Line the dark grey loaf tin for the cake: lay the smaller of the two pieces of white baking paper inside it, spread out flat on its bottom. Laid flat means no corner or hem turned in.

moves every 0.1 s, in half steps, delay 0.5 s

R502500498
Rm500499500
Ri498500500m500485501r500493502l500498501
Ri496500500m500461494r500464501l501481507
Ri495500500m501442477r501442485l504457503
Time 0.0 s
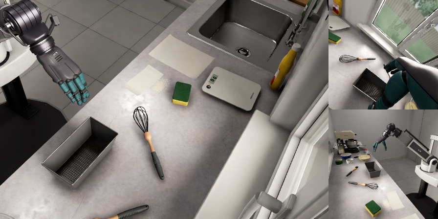C551 R460681407500600501585500448093t515490622i521603619m504605623r487605619l472601598e420646432

Rm502448466r503438464l509439482
Rm502469470r504460461l509451468
Ri499500500r503483471l507473470
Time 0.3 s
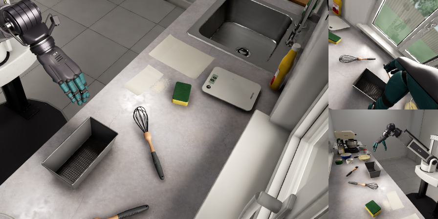C551 R460681406500600501585500448093t515490622i521603619m504602623r487604620l472601599e420646432

Rm501497493
hold
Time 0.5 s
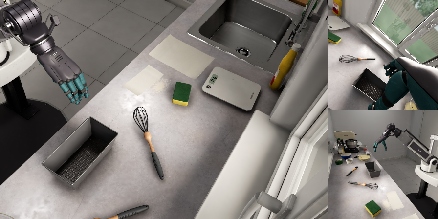C551 R460681406500600501585500448081t515490622i518603619m504567618r487572621l473582605e420646432

R509504511500508500500t500504500i500497501r500500497l501500497
R522508533502522498500t500508500i500494502l501500498
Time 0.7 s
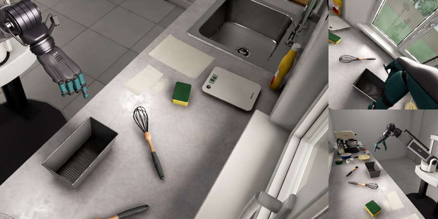C551 R460681406500600501585500448067t515490622i516603619m506540594r490536592l479540589e420646432

R533512548504532496500t500510500i499491503
R535514550504534496500t500511500i499490503
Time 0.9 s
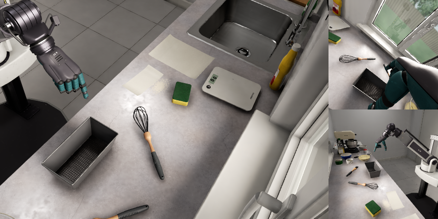C551 R460681406500600501585500448065t515490622i516603619m506537588r491532581l481533574e420646432

R535516550504534498500t500511500i500489502
R535516550504534496500t500511500i500489502
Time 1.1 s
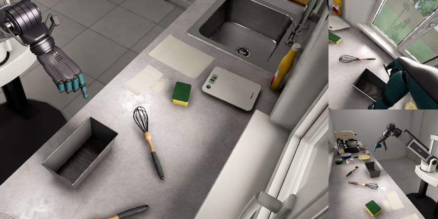C551 R460681407500600501585500447065t515490622i516603619m506537587r491532580l481532573e420646432

R535518550504534496500t500510500i500489501
R533520550504534496500t500507500i500491501
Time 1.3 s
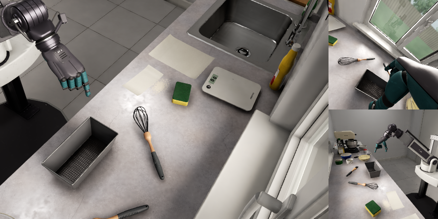C551 R464683413502600502577500436055t515497622i516598620m506537587r491532578l481532571e424647440

R533522550502532496500t500506500i500491500
R535522550502532496500t500504500i500496500
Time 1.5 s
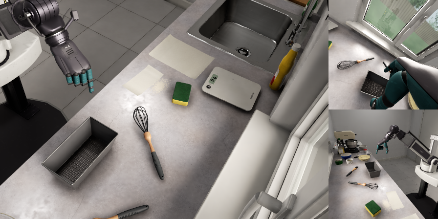C551 R468684419503600503568500426046t515504622i515591622m506537587r491532578l481532571e428649447

R535526550504534496500t500505500i500495500
R533528550504534494500t500506500i500498500
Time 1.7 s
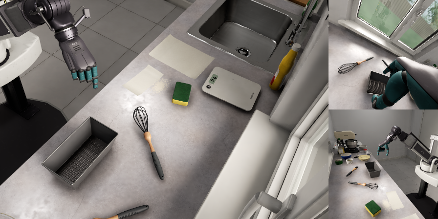C551 R472686424505600504557500418036t515510622i515584623m506537587r491532578l481532571e433651454

R533530550502534494500t500503500
R535532550502534496500t501507498i501488498m500499498r500499498l501500499
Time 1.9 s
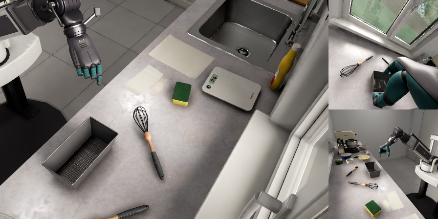C551 R475689430507600503546500411029t515514622i515579623m507537587r491532578l481532571e437653461

R535536550502532496500t500497500i500497500m499500500r500499500l501500500
R533540550502534494500t500499500
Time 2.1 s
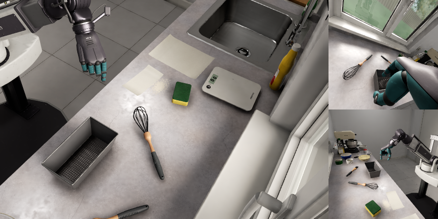C551 R479691436509600503534500406025t515517622i515576623m507537587r491532578l481532571e442655467

R533544550502534494500t499499501i499505501m500500501
R535550550502532494500t501515497i501489498m501499498r500500498l501500498
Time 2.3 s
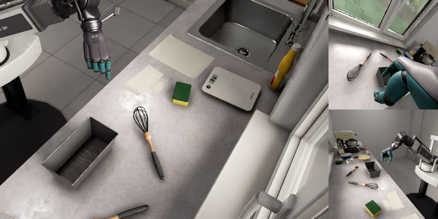C551 R483695442512599502521500402021t515520622i515575623m507537587r491532578l481532571e447658473

R535560550502532494500t500503500i499500500m501500500r500501500l501500500
R533568548502532496500i500502500
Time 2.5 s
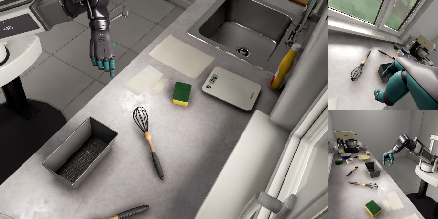C551 R487699448514599501508500400015t516522621i516568622m506536586r491531577l482532570e452661479

R529572542500530496500r500500501
R524572532500524496500i500503500
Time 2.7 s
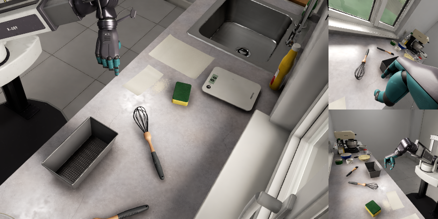C551 R490702452516599499498500400019t515520622i516571623m506536587r491531578l482532571e455663483

R516562523502516498500
R509548513502508500500
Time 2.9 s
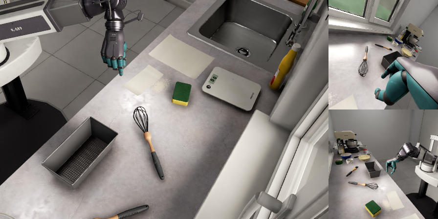C551 R495710459518598497482500402008t516528621i516565622m507536586r492531577l482532569e464671491

R504528506502504500500
R502512500
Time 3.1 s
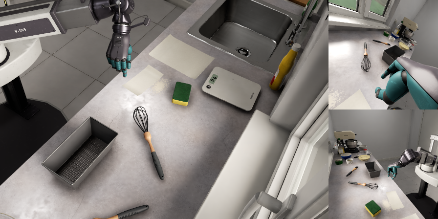C551 R498718464519598494470500404015t515524622i515571623m507536586r492532578l482532570e469678496

hold
R500498496500500500500
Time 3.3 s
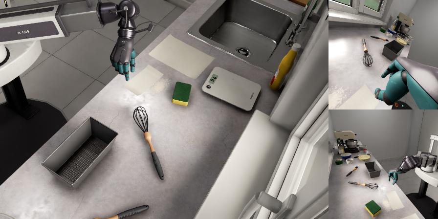C551 R500726467519598492464500407016t515523622i515572623m507536587r492531579l482532570e472684499

hold
R500500498
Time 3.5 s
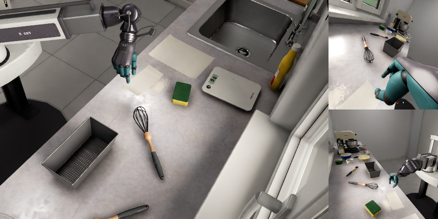C551 R500729468519598492462500407016t515523622i515572623m507536587r492531579l482532570e473687500

hold
hold
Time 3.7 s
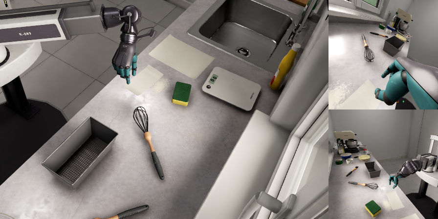C551 R501730468519598493462501407016t515523622i515572623m507536587r492531579l482532570e473687500

R502500496
hold
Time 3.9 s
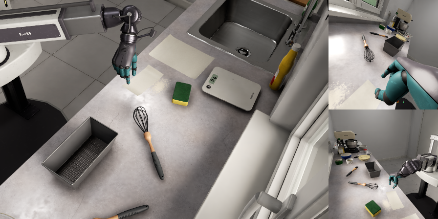C551 R500730468519598492462500408016t515523622i515572623m507536587r492531579l482532570e473687500

hold
R500504496
R502524498
R504546498
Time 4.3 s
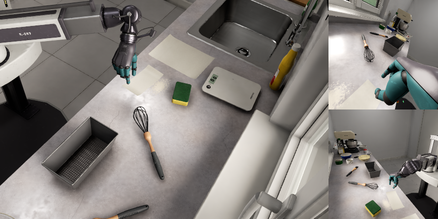C551 R501730468519598492462500408016t515523622i515572623m507536587r492531579l482532570e474687500

R504554500
R504550500
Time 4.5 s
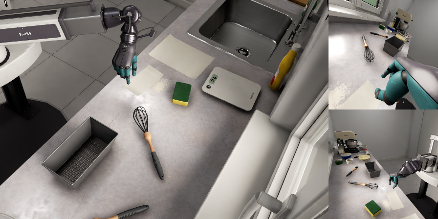C551 R501730468519598492462500407016t515523622i515572623m507536587r492531579l482532570e474687500

R502540500
R502530498
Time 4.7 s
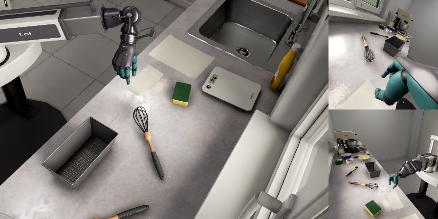C551 R501732468519598492462500408016t515523622i515572623m507536587r492531579l482532570e474689499

R502524498
R502516498
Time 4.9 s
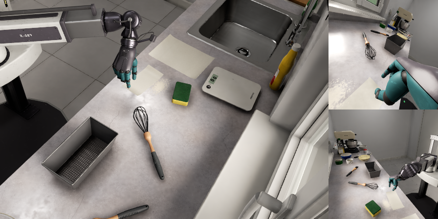C551 R501738468519598492462500408016t515523622i515572623m507536587r492531579l482532570e474694500

R500510500
R502508498
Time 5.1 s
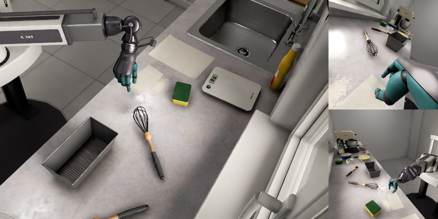C551 R501743468519598492462500408016t515523622i515572623m507536587r492531579l482532570e474698500

hold
R502508496
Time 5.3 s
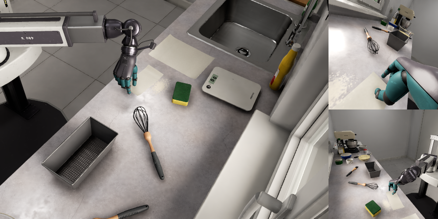C551 R502745468519598492462500408016t515523622i515572623m507536587r492531579l482532570e474700500

Rt499497501i504495500
Rt499500501i504494500
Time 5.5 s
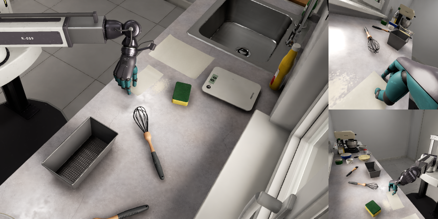C551 R501746469520598493462501408015t516524621i515572623m507536587r492531579l482532570e474700500

Rt500507501i504494500
Ri503493499
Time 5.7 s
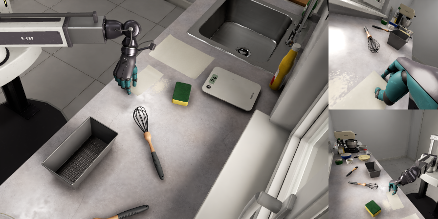C551 R502746469520598493462501408015t516524621i515572623m507536587r492531579l482532570e474700500

Rt500507501i502493499
Ri501494499
Ri500494499
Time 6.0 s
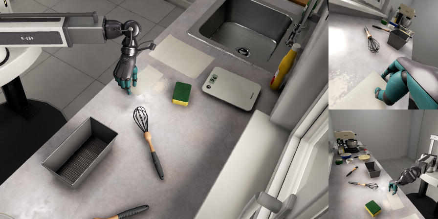C551 R502746469520598493462501408014t516524621i517570623m507536587r492531579l482532570e474700500

Ri500494499
Ri500496499
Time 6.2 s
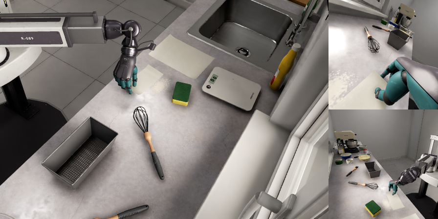C551 R502746469520598493462501408012t516524622i519567623m507536587r492531579l482532570e474700500

hold
hold
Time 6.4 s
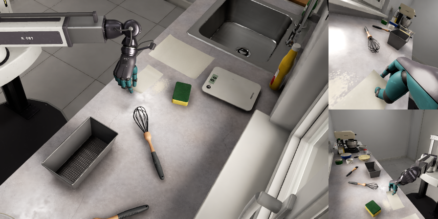C551 R502745469520598493462501408008t516526623i521561622m507536587r492531579l482532570e474700500

hold
R502502494
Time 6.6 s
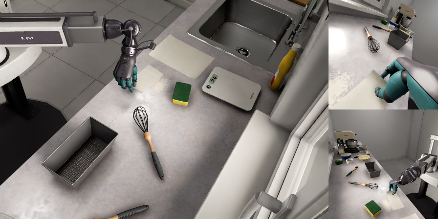C551 R502745469520598493462502408006t516526623i521558622m507536587r492531579l482532570e474700500

R502496494
R500494496
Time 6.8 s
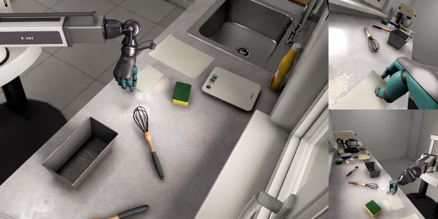C551 R502745469520598494462502408005t516526623i521555621m507536587r492531579l482532570e474700500

hold
R500498498
hold
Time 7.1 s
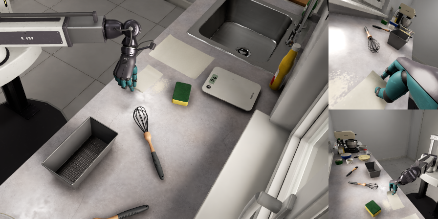C551 R502745469520598493462502408003t516528623i521555621m507536587r492531579l482532570e474700500

Rt504510500i500497499
Rt505513498
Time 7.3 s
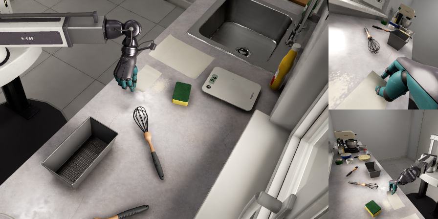C551 R502745468519598493462501408000t516531623i521555621m507536587r492531579l482532570e474700499

Rt504511498
Rt502505498
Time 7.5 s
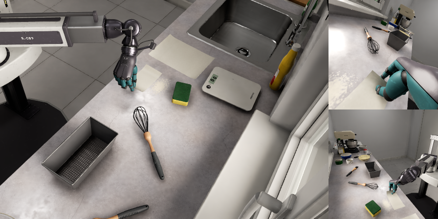C551 R502744468519598492462500408000t516531623i521555621m507536587r492531579l482532570e474699500

hold
hold
hold
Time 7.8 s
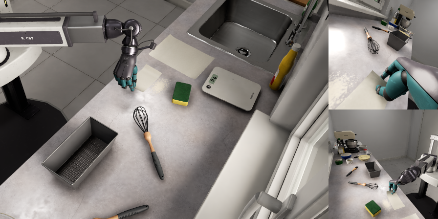C551 R502744468519598492462500408000t518535623i521553621m507536587r492531579l482532570e474699500

hold
hold
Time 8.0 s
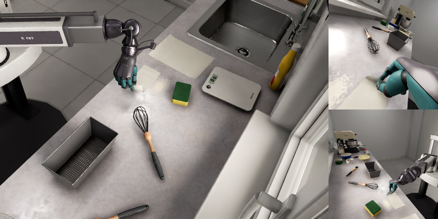C551 R502744468519598492462500408000t519540622i521553621m507536587r492531579l482532570e474699500

hold
R500484496504500498500
R500468494506500498500
R497452492508502497500
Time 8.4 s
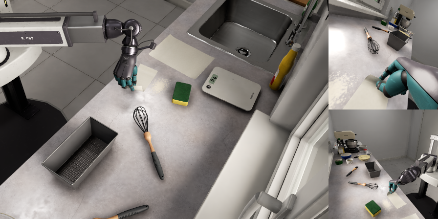C551 R502744468519598492462500408000t520540622i521554621m507536587r492531579l482532570e474699500

R495438490510502495500
R495422482512502495500
R492412476514502495500
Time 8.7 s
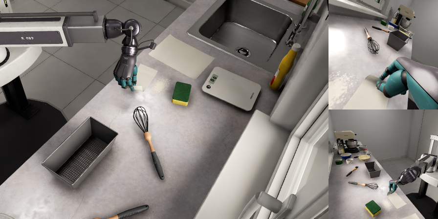C551 R502743468520598493462502408000t520540622i521554621m507536587r492531579l482532570e474698499

R490408471514502495500
R486410465512504495500
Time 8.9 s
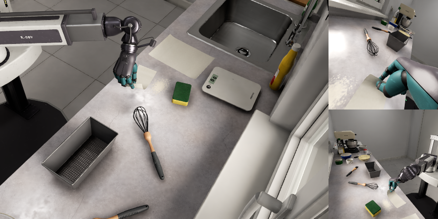C551 R502738468521598496461504408000t520540622i521554621m507536587r492531579l482532570e474693498

R483412459510506495500
R481416451508506497500
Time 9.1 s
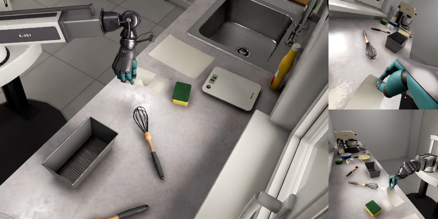C551 R501729466523597500461509408000t520540622i521554621m507536587r492531579l482532570e473685495

R478424441506504498500
R476430433506504498500
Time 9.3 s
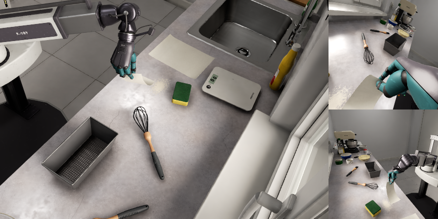C551 R500719464525597505461515409000t520540622i521554621m507536587r492531579l482532570e471675490

R473438428504506498500
R469446422502506498500
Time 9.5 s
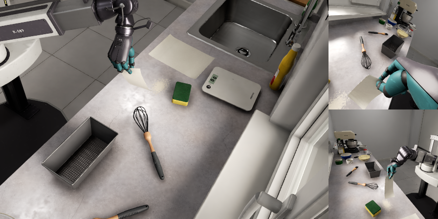C551 R498709460527596508459519411000t520540622i521554621m507536587r492531579l482532570e470666485

R466456416502506500500
R466464414502506500500
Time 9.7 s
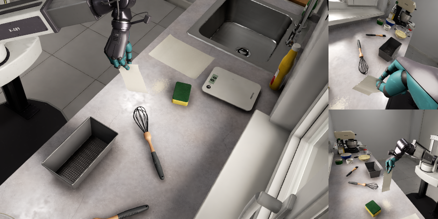C551 R496700454528595510458522412000t520540622i521554621m507536587r492531579l482532570e468658479

R466472410500506500500
R464478408
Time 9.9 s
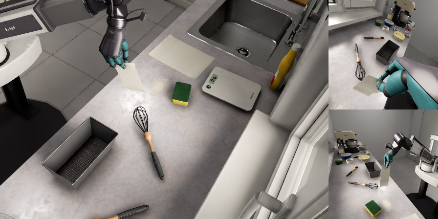C551 R493693446529595512456524413000t520540622i521554621m507536587r492531579l482532570e466651472

R464484408500504500500
R464490408500506500500
